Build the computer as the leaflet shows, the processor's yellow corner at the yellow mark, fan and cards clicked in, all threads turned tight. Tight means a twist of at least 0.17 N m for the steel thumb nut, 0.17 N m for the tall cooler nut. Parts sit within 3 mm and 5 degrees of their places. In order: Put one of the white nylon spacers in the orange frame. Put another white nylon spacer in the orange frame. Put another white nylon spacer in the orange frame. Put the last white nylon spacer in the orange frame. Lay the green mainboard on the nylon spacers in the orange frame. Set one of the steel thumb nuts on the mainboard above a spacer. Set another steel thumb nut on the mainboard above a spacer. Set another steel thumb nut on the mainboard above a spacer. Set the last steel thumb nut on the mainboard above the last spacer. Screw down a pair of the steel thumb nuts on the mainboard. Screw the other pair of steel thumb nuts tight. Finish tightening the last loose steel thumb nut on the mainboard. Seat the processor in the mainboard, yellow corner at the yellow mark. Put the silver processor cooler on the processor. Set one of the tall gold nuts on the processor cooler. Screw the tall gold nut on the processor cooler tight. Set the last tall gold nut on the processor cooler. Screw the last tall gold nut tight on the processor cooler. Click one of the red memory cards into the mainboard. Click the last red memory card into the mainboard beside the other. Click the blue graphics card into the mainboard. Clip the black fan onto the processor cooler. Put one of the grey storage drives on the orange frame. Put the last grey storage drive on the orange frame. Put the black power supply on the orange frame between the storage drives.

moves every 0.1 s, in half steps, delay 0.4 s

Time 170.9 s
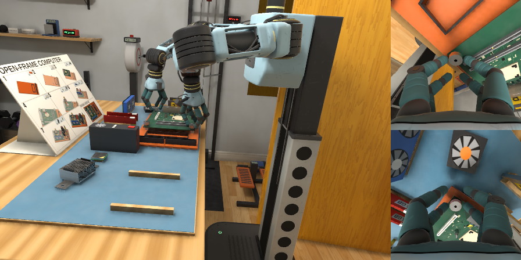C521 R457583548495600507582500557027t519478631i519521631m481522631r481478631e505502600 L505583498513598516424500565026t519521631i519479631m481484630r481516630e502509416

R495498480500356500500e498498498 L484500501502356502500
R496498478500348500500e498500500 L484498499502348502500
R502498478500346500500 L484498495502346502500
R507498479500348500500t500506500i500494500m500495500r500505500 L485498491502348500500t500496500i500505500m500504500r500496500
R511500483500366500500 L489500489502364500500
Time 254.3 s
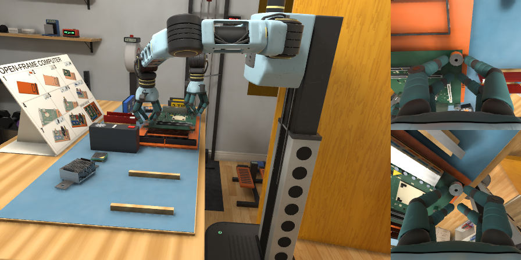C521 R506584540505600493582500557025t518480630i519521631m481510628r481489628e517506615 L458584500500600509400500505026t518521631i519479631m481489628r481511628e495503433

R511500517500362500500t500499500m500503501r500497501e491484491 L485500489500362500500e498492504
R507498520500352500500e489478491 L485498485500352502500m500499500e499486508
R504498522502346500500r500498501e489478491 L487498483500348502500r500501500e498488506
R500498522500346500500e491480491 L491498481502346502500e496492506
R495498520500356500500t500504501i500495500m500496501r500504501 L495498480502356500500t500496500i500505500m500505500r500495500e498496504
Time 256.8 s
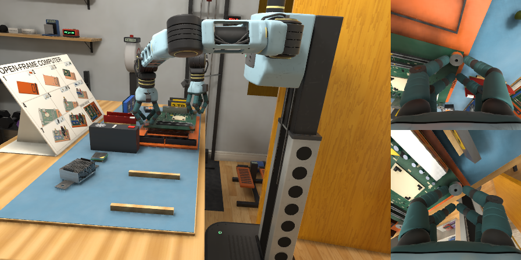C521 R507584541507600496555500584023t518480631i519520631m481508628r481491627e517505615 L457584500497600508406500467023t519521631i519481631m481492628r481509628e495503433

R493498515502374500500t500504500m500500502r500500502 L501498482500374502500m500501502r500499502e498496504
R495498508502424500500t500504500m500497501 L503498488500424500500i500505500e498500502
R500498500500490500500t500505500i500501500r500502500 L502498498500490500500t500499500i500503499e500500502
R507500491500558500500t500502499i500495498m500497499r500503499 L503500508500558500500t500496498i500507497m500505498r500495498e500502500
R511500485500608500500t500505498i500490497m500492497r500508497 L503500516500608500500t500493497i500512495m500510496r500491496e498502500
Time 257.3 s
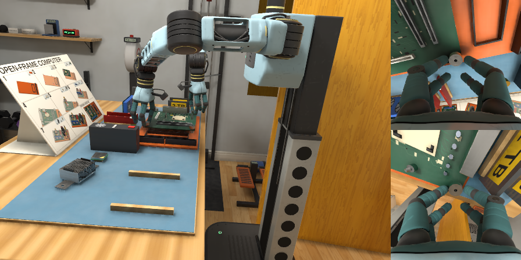C521 R507584545508600503462500593027t519479631i519521631m481516630r481484629e515501614 L454584497492600502474500404027t519522631i519479631m481482630r481517630e495501434

R509500481500636500500t500507497i500485495m500489495r500511496 L507500520500636500500t500492497i500514495m500511495r500489495
R506498478500650500500r500509496 L511498519500650500500t500491497
R502498476500654500500t500509497i500486495m500493497r500507497 L517498517500654500500
R496498476500654502500 L519498513500654500500m500503499r500497499e502510496
R492498478500644502500t500504499i500493498m500498499r500502499 L521498509500644500500t500496499i500507498m500501500r500499500e500506500
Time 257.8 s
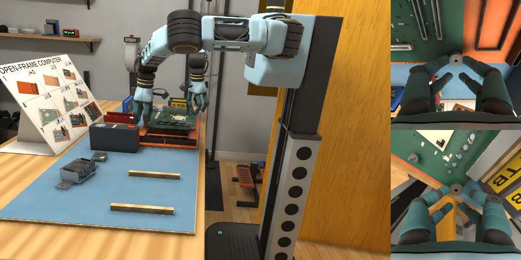C521 R507584546507600505450500586020t519482631i519518631m481512630r481488630e515501613 L454584496491600501487500401019t519518631i519482631m481488630r481512630e495501434

R493498484500626502500t500499500i500499500m500501500r500499500 L520498505500626500500t500501500i500500499m500499500r500501500e500508500
R493498488500592500500t500497500i500502500m500503500r500497500e502506502 L516498503502592500500t500502500i500498500m500498500r500502500e498506502
R498498494500554500500t500496500i500504499m500504500r500496500 L510498501502554500500t500503500i500497500m500496500r500504500e500504500
R500500496m500504500r500496500
R502500498t500498500i500502500 Li500498500
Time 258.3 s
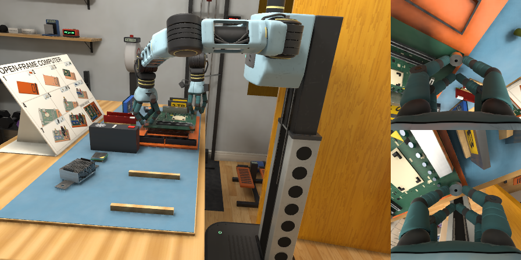C521 R507584541507600496552500585019t519483631i519517631m481506628r481493628e517505615 L457584500497600508407500464019t519518630i519483631m481493627r481507627e495503433

Rt500501500m500507502r500493502 Lt500499500m500494501r500506501
Rt500501500m500509502r500492502 Lt500499500m500492502r500508502
R502500500500494500500t500501500m500509502r500492502 L502498498498494500500t500500501m500492503r500508503
R504500502498470500500t500499500m500506502r500494502 L498500498498470500500t500501500m500494502r500506502
R508500505498438500500 L492500497498438500500
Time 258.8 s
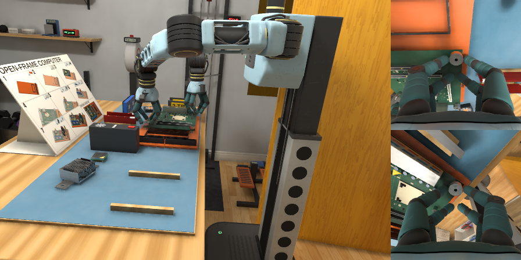C521 R506584540505600493582500557027t519478631i519521631m481510628r481489628e517506615 L458584500500600509400500505025t519521631i519480631m481490628r481510628e495504433

R511500511498400500500m500502501 L488500495500400500500
R513500515500372500500e494484494 L483500491500372500500m500498501r500502501e498492504
R509500519500356500500r500499500e491480493 L485500487500356500500e498488506
R506498522500348500500e491478491 L485500483500348502500e497490508
R502498522500346500500e491480493 L489498481500346502500m500499500r500501500e498490506
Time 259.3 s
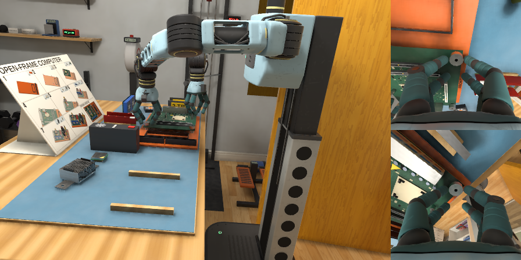C521 R506584540506600494573500568027t519478631i519522631m481520631r481480631e517506615 L458584500499600508400500491026t519521631i519479631m481481630r481519630e495504433

R497498520500348502500t500504500i500495500m500495500r500505500e491482493 L492498478500348502500t500496500i500505500m500505500r500495500e496494506
R493500517500366502500r500505500e493484492 L499498480500366502500e496494506
R493500513500394500500t500504500i500495500 L501498484500394500500t500496500m500505500e500494506
R498498504500458500500t499500500i500499500 L501498492500458500500t499500500i500501500m500501500r500499500
R504498496500524500500t500503499i500494498m500496499r500504499 L502498502500524500500t500497499i500506498m500505498r500495498
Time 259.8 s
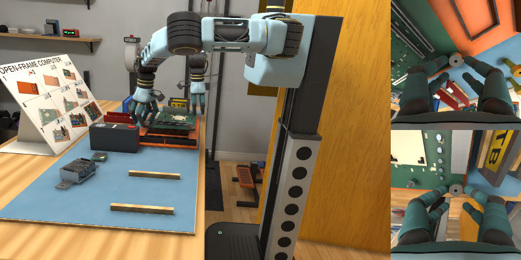C521 R508584544509600500494501600028t519478631i519522631m481521631r481479631e516502614 L454584498493600504444500417027t519522631i519479631m481479631r481521631e495502434

R509498487500586500500t500506498i500489496m500491497r500509497 L503498512500586500500t500494498i500511496m500509496r500491496
R511498481500624500500t500508497i500486494m500489495r500511495 L507498518500624500500t500492497i500514494m500511495r500488495
R508498477500644500500i500487495m500491496r500509496e504516504 L511498519500644500500i500513495m500508497r500492497e500508498
R504498476500652500500t500509497i500486495m500494497r500506497e504514504 L515498517500652500500t500492497i500514495m500506498r500494498e502508496
R500498476500654500500m500497499r500503499e504514504 L519498515500654500500i500513496e500506502
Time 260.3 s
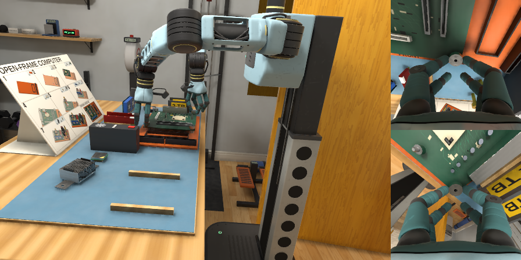C521 R506584547506600505432500573022t518481631i519519632m481516631r481484631e515500614 L454584495491600499509499400022t518519631i519481631m481484631r481516631e495501435

R496498478500652500500e506514506 L521498511500652498500t500492498e500510500
R493498480500636500500 L521498507500636498500e502510498
R493498486500606500500t500506499i500489497 L518498503502606500500t500494499i500510497m500502500r500498500e498508502
R498498494500542500500t500502500i500496499m500499500r500501500 L508498499502542500500t500498499i500503499m500501500r500499500e500504500
R504498502500476500500t500499500i500501500m500501500r500499500 L500498498500476500500t500501500i500499500m500499500r500501500
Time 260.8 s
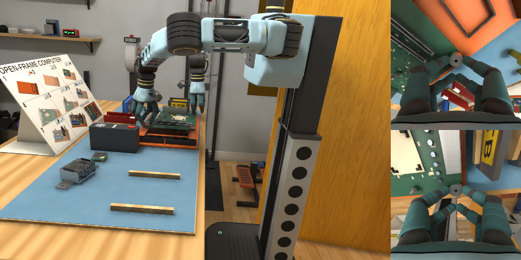C521 R507584543508600498523500597019t518483630i519517631m481507627r481493627e516504615 L455584499494600506423499436019t518518630i519483631m481493627r481507627e495502434

R511498509500414500500t500497500i500503500m500503500r500497500 L490498495500414500500t500503500i500497500m500497500r500503500
R511500515500376500500t500497500m500504500r500496500 L485500491500376500500i500497500m500497500r500503500e500494502
R509500519500356500500i500502500m500503500r500497500 L485500487500356502500e497490508
R506500522500348500500m500506501r500494501 L485498485500348502500m500493501r500507501e497490510
R502498522500346500500m500508503r500492503 L489498481500346502500m500491502r500509502e498492506
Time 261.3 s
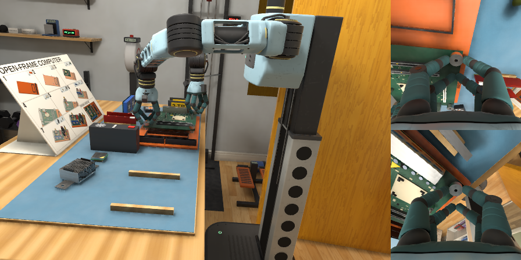C521 R506584540506600493575500566020t518482631i519518631m481507627r481493627e517505615 L458584500499600508400500493020t518519631i519482631m481493628r481507628e495503433

R497498520500348500500t500505500i500494499m500503503r500497503 L492496478500348500500t500496500i500505500m500497503r500503503e498494504
R493498517500364500500i500494500m500501503r500499503 L499498480500366500500e498496504
R493498513500394500500 L501498484500394500500t500496500i500505500m500501502r500499502e498498504
R498498504500458500500t500502499i500496498m500499499r500501499 L501500492500458500500t500499500i500504499m500500499r500500499e500500504
R504500496500524500500t500504498i500491496m500494497r500506497 L502500502500524500500t500496499i500509497m500505498r500495498e500498502
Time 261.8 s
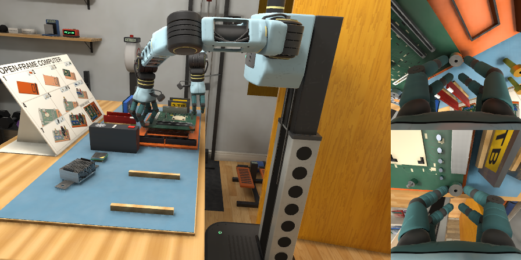C521 R507584545508600501483500599026t518479631i519521631m481514628r481486628e516503614 L454584498492600504453500411026t518521631i519479631m481486629r481514629e495502434

R509500487500586500500t500508496i500487494m500490495r500510495 L503500512500586500500t500493497i500513495m500510496r500490496
R511498481500624500500t500507497i500487495 L505498518500624500500t500494497i500511495m500508497r500492497
R508498477500644500500t501508498i500487496m500493498r500507498e504516502 L511498519500644500500t500495498i500509497m500503499r500497499
R504498476500652500500e504510504 L515498517500652500500t500494498i500510496m500501499r500499499
R498498476500654500500m500497500r500503500 L519498515502654500500t500493498i500511496m500502499r500498499
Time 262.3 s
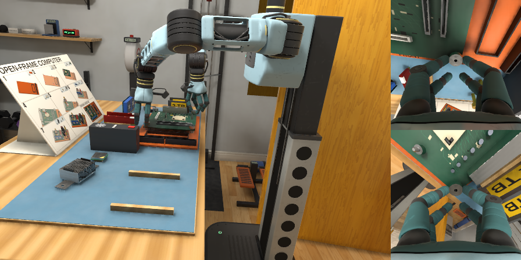C521 R506584547507600505432501573020t518482631i519518631m481513630r481486630e515501614 L454584495492600499509500400020t518518631i519482632m481486630r481514630e495501435

R494498478500652500500t500506498i500490496m500498499r500502499 L521498511502652500500t500494498i500509497e500510498
R493498482500636500500t500502499i500496499m500499499r500501499 L521498507502636500500t500498499i500503499m500501500r500499500e500506500
R493498486500612500500t500499500i500501500m500501500r500499500 L518498503500612500500t500501500i500499500m500498500r500502500
R495498492500572500500t500497500i500503500m500503500r500497500 L512496501500572500500t500503500i500496500m500496501r500504501
Rt500496500i500503500m500504500r500496500 L508498499t500503500
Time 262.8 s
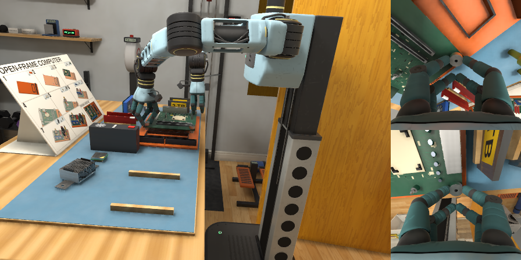C521 R508584543509600498511501599019t519483631i519518631m481507628r481493628e516504615 L455584499494600505430500428019t518518630i519483631m481492628r481508628e495503434

R500498498500514500500
Lm500497500r500503500
Rt500501500m500507502r500493502 Lt500499500m500492501r500508501
Rt500501500m500509503r500491503 Lt500499500m500491502r500509502
R504500500500482500500m500509503r500491503 L500498498500484500500t500500501m500492502r500508502
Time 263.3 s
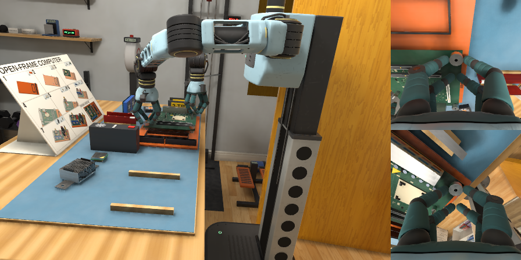C521 R506584540505600493581500559025t519480631i519520631m481509628r481491628e517506615 L458584500500600508400500503025t519521630i519480631m481490628r481510628e495504433

R508502503500454500500t500499500 L496500498500456500500m500495502
R513502507502418500500m500504501 L490500497500420500500r500503501
R513500513502386500500r500498500 L486500495500386502500m500498501e500494502
R511498517500364500500 L483500491500364502500e498488506
R507498520500352500500r500499500 L483498485500352502500e498486506
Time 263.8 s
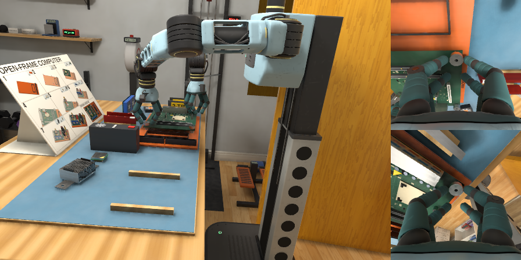C521 R506584540505600492582500557026t519479631i519521631m481516630r481483630e517506615 L458584500501600508400500504026t519521630i519479631m481483630r481517630e495504433

R504500522500346500500 L487498483502346500500e497490508
R498498522500344500500e489478491 L491498479500346500500e498492506
R495498518500356500500t500504500i500494500m500495500r500504500 L496498478500356500500t500494500i500504500m500505500r500496500e498496504
R493498515500376500500 L501498482500374500500e498498504
Rt500504500m500495500r500504500 L503500488500424500500t500494499i500504500m500505499r500496500e498500502
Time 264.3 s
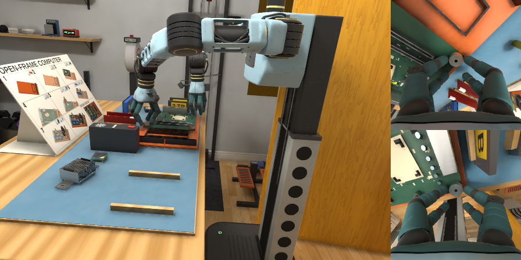C521 R508584543508600499516500599027t519478631i519521631m481521631r481479631e516504614 L455584499494600506427500432027t519522631i519479631m481479631r481521631e495502434

R502500500500490500500t500504500i500500499m500496500r500504500 L502500498500490500500t500500499i500499500m500504500r500496500e498500504
R507500491500558500500t500501500i500497499m500499500r500501500 L503500508500558500500t500496499i500503499m500503499r500498500e500500502
R511500485500608500500t500503499i500491497m500495498r500505499 L505498516500608500500t500493498i500508498m500507498r500494498e500502498
R509498481500636500500t500506498i500485495m500490496r500509497 L507498520500636500500t500490497i500514496m500511496r500490496e502510498
R506498478500648500500t500508497i500484494m500489495r500511496 L511498521500650500500t500490497i500514495m500510496r500490496e500514500
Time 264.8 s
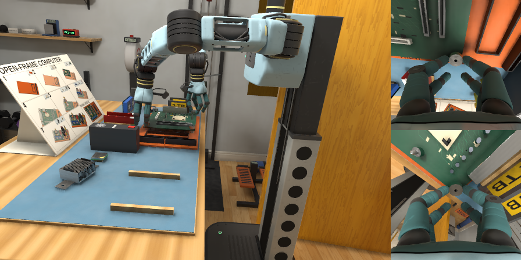C521 R506584547506600506429500571021t519481631i519519632m481517631r481482631e515500613 L454584495492600499513500401021t519518632i519481631m481483631r481518631e495501434

R502498476500654500500 L515498519502654500500e502510496
R498498476500654500500t500509497i500484495m500495498r500505498 L521498515502654500500r500497499
R494498478500644500500 L521498511502644500500
R493498482500626500500 L521498507500626502500
R495498490500576500500t500504499i500492498m500499500r500501500 L514498503500576502500t500495498i500506498m500501499r500499499
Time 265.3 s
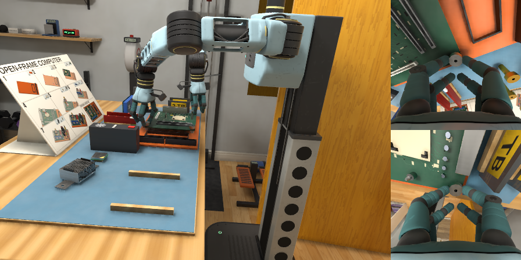C521 R508584544509600501489500599019t518482631i519518631m481508628r481490629e516503614 L454584498493600504447500415019t519517631i519482631m481493628r481509628e495502434

R502498498500510500500t500499500i500500499m500501500r500499500e498496498 L504498500500508500500t500501500i500501500m500499500r500500499e500498502
R508498505500442500500t500498500i500502499m500502500r500498500e496488496 L494498496500442500500t500502500i500498500m500498500r500502500e498494502
R511500513500392500500t500496500i500504499m500504500r500496500e494484496 L488498495500392500500t500504500i500496500m500496501r500504501
R511500517500364500500m500504500e494486496 L485498489500364500500t500504500i500495500m500496501r500505501
R508500522500352500500m500505500r500496500e491480493 L485498485500350500500i500498500
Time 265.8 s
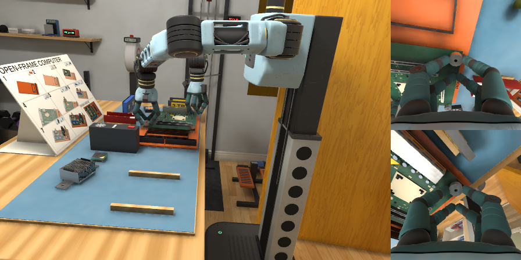C521 R506584540506600494575500567019t518483631i519518632m481506627r481493628e517506615 L458584500499600508400500493019t519517631i519482631m481494627r481508628e495504433

R504498522500346500500m500508502r500493502 L487498481500346500500t500501500m500493502r500506502
R498498522500346500500m500509503r500492502 L491498479500346500500m500491502r500507502e496492506
R495498518500356500500t500505500i500495500m500502503r500499503 L494500478500356502500t500494500i500505500m500498503r500501503e500490506
R493498515500374500500m500500502r500501502 L499500482500374502500r500499502e499494508
R497500508500424500500 L501498488500424500500t500494500i500505500e500494504
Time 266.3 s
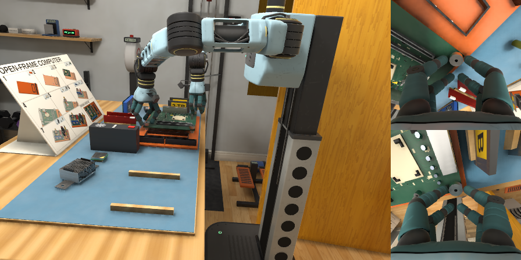C521 R508584542508600498527500596027t518479631i519521631m481510627r481489628e516503614 L456584499495600507420500440028t519522631i519478631m481490628r481511628e495502434

R500500500500490500500t500501500i500498500m500500501 L502498498500492500500t500498499i500502500m500501500r500499500
R507500491500558500500t500503499i500493498m500496499r500505498 L503498508500558500500t500495498i500506498m500505498r500495498
R509498485500608500500t500507497i500489496m500491496r500510496 L505498516500608500500t500492497i500512496m500510496r500490496
R509498481500636500500t500508497i500487495m500489495r500511495 L509498519500636500500t500491496i500513495m500511495r500489495e500506498
R506498478500650500500t500509497i500486495m500490496r500509496e504514504 L513498519500648500500t500490496i500514495m500509496r500491496e502508498
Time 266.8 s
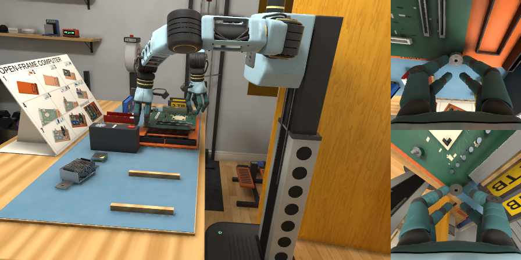C521 R506584547506600506429500571021t518482631i519519631m481516631r481485631e515500613 L454584495491600499513500401021t519518632i519481631m481486631r481515631e495501435

R502498476500654500500m500494498r500505498 L517498517500652500500e500508500
R498498476500654500500m500496499 L521498515500654500500t500490497e500514500
R495498480500644500500t500504499i500493498m500499500r500502500 L523498510500644500500t500495499i500507498m500502499r500498499e500510500
R493498484500626500500t500499500i500499500m500501500r500500499 L520496505502626500500t499500500i500499500m500499500r500501500e502510496
R495498488500592500500t500497500i500502500m500503500r500498500 L516496501502592500500t500502500i500497500m500498500r500502500e502506496
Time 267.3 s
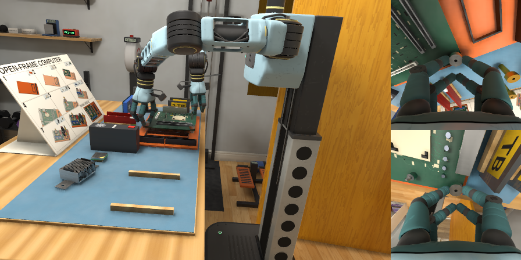C521 R507584544509600501489500599019t518483631i519518631m481507627r481494627e516503614 L454584498493600504447500415019t519517631i519482631m481494628r481507628e495502434

R497498492500554500500t500496500i500504500m500504500r500496500 L510498499500554500500t500504499i500495500m500496500r500504500
Lm500496500r500504500
Li500498500
Ri500500499m500507502r500492502 Lt500500501i500501500m500492501r500507501
Ri500499500m500508502r500491502 Lt500500501i500501500m500491502r500508502
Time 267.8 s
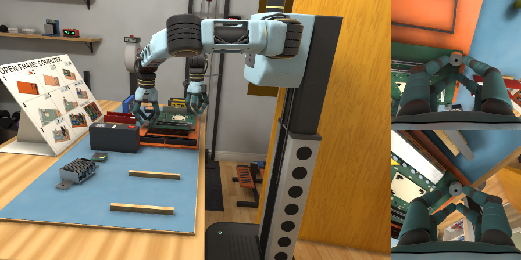C521 R506584540506600493576500565022t518481631i519519631m481508628r481493628e517505615 L458584500500600509400500495022t519519631i519481631m481493628r481508628e495503433

R502500500500496500500m500508502r500491502 L502498498502496500500m500491502r500508502
R504500502500478500500i500500501m500506502r500494502 L500500500502478500500m500494502r500506502
R506502506502456502500r500496501 L496500498502456500500
R509500509502430502500 L492500499500428500500m500498501
R511500511500410500500m500502500 L490500495500408500500r500502501e498496504
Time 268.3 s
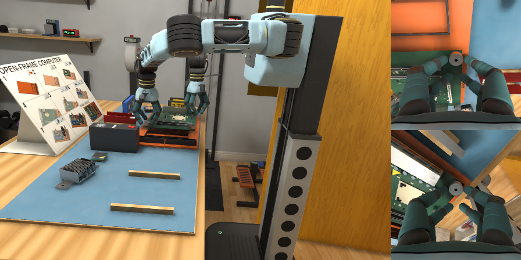C521 R506584540505600493582500557027t518478631i519522631m481515629r481485629e517505615 L458584500501600508400500505027t519522631i519478631m481485629r481515629e495504433

R511500513500398500500m500501500 L487500493500396500500e498490506
R509500513500394500500t500504500i500494499m500495500r500504500 L487498491500396500500t500494500i500505500m500505500r500496500
R507498512500404500500m500495500 L489498491500406500500r500495500
R505498510500424500500t500504500i500494499 L493498492500426500500t500494500i500505500m500505500r500495500
R502498504500470500500t500499500i500499500m500496500r500504500 L500500496500470500500t500500499i500500499m500504500r500495500
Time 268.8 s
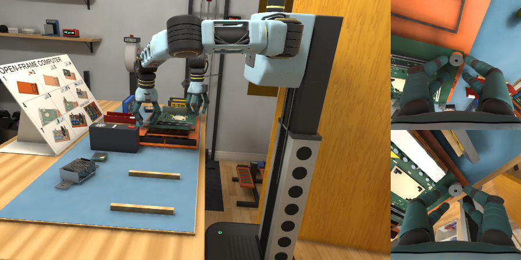C521 R507584541506600495564500577027t518478631i519522632m481521631r481479631e517505615 L457584500498600509402500478027t519522631i519479631m481479631r481521631e495504433

R502500498500518500500t500501500i500497499m500498500r500501500 L506500502500516500500t500496498i500505498m500503499r500497499
R499500490500562500500t500505498i500492497m500494498r500505498 L510500505500560500500t500492497i500510497m500508497r500493497
R499500486500588500500t500509497i500487495m500490496r500509496e500506500 L515498507500588500500t500489496i500514495m500511495r500490495e500504502
R497498484500602500500t500509497i500486495m500489495r500510496 L517498507500604502500r500491496e500502500
R495498484500606500500r500508497 L519498507500606502500m500505498e500506500
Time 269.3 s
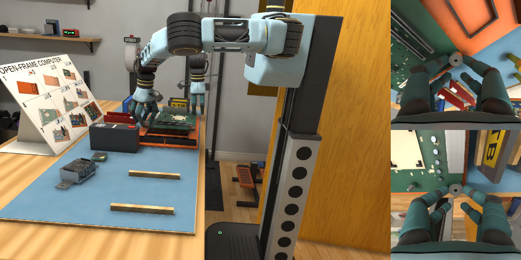C521 R508584544508600500502500600022t518481631i519519631m481516631r481483631e516503614 L454584499493600506437500422021t519519632i519481631m481484631r481516631e495502434

R493498486500596500500m500496499 L516498503500596500500r500498499e502506498
R493498490500580500500 L514498501500578500500e500504502
R496498494500550502500 L510498501500550500500
R500498496500526502500 L506498500500526500500
L504498500
